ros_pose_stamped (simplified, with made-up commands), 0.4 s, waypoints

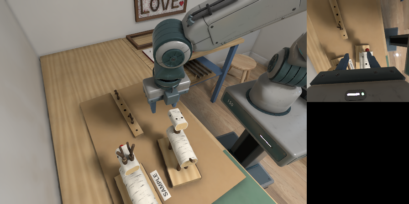R 515 -20 253, -6 -18 -98, -100 1 6, 56. Camera 656 283 619, -23 -65 -72, -94 33 1
pose: {position: {x: 0.5152, y: -0.0202, z: 0.2532}, orientation: {x: 0.703, y: -0.704, z: 0.045, w: 0.085}}
gripper: {position: 0.0559}

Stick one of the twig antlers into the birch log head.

pose: {position: {x: 0.6067, y: -0.1262, z: 0.1813}, orientation: {x: 0.747, y: -0.653, z: -0.067, w: 0.105}}
